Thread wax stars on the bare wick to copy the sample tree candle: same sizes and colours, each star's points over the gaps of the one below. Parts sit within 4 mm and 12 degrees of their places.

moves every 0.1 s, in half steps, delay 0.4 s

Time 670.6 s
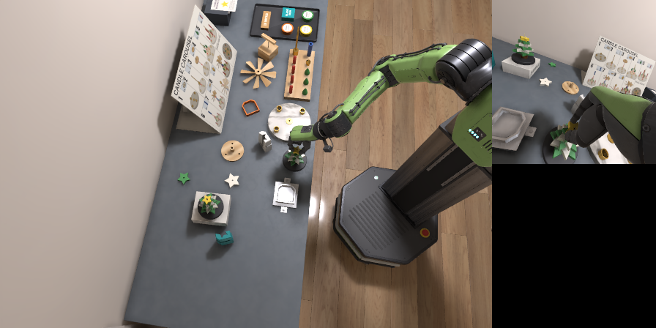C568 R535810391492598482408499538007t515530625i516560626m507545563r489543556e614765444

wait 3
R502498498t501505499i501495499
R502496498t501500500i500499500
R500494500500502500500t500498500i500501500
R500490500500504500500t500497500i500502500
R500470498500510500500t500496500i500504500
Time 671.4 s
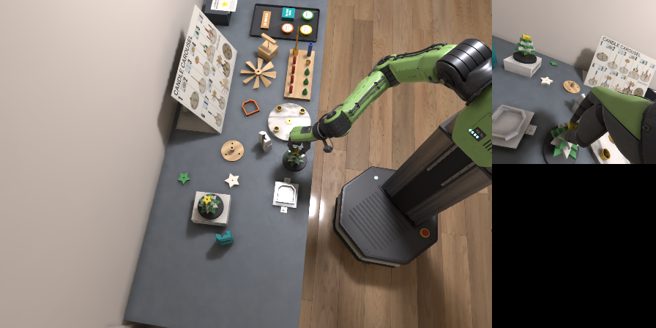C568 R535811391492598482407499537007t515530625i516560626m507545563r489543556e614765445

R506448498500516500500t500493499i499509499m500500502r500499502
R528430496500514500500t500487499i499515499r500499505
R555426492t499488499i499515499m500497505r500499505
R577438490500492500500t500491500m500500506r501499505
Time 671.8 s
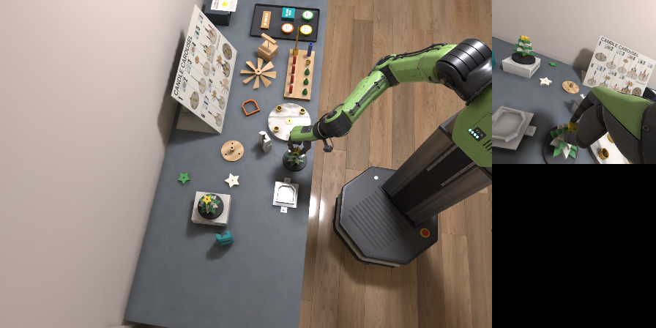C568 R535809391492598483408500539011t515528625i516563626m507545563r489543556e614765445

R587456489500480500500t500496500i500504500m500500506r501499505
R575474490500478498500m500500506
R555488492500480498500
R529496494
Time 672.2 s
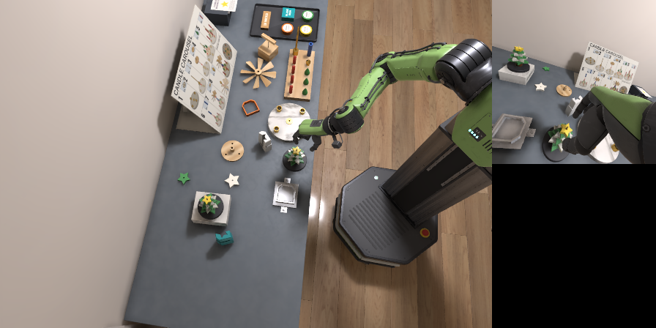C568 R542795390490598483411499545030t515516624i515578625m507543567r489542561e612763446

hold
R502502496500498500500
hold
hold
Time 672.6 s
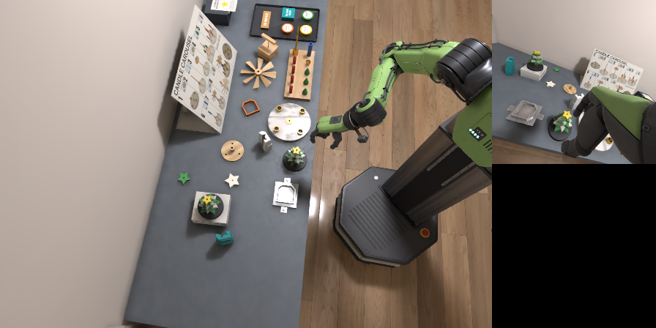C568 R557789389493598482405499532034t515513624i515580625m507543574r490541565e618760453

hold
hold
hold
hold
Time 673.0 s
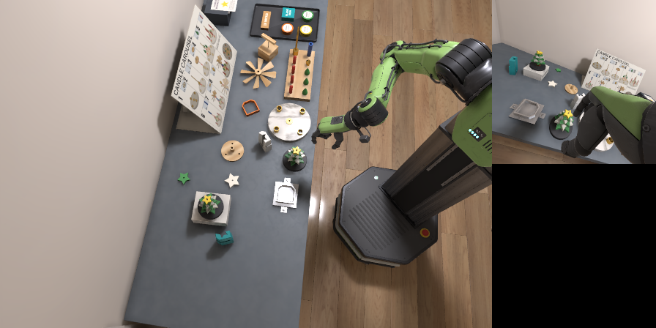C568 R557789388493598482405499531034t515513624i515580625m507543574r490541566e619759454

hold
hold
hold
hold
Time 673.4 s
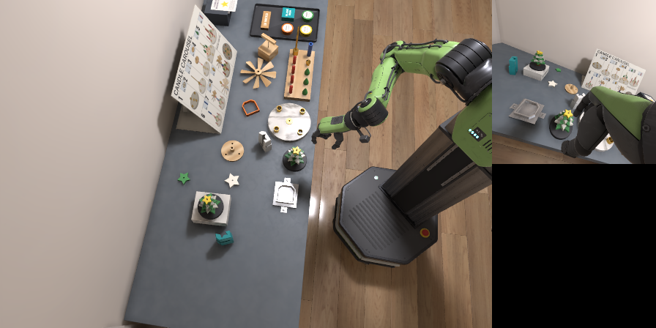C568 R557789388493598482405499531034t515513624i515580625m507543574r490541566e619759454

hold
hold
hold
hold
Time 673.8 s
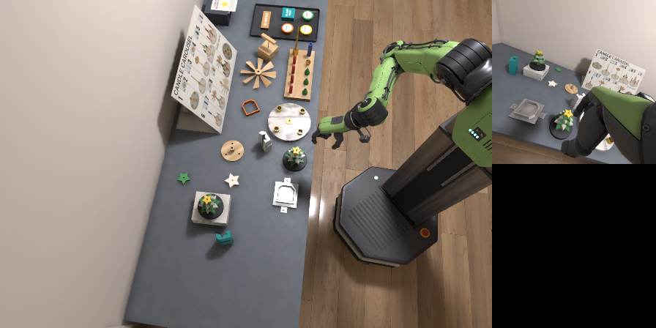C568 R557789388493598482405499531034t515513624i515580625m507543574r490541566e619759454

done
